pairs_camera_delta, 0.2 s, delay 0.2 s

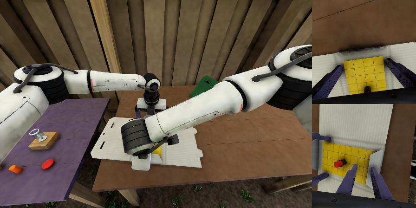R -33 199 444, 3 50 86, -8 86 -50, 38. L -19 113 575, 0 76 65, 100 5 -6, 126. Base. Head 9 40. Camera 470, 0 -77 -64

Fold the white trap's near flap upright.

R: position x=+1 y=+3 z=+10 rotation rx=+0.1 ry=+0.1 rz=-0.1 grip=-1 | L: position x=+0 y=+14 z=+9 rotation rx=-0.6 ry=-0.2 rz=-0.1 | base forward=+0 left=+0 turn_left=+0.0
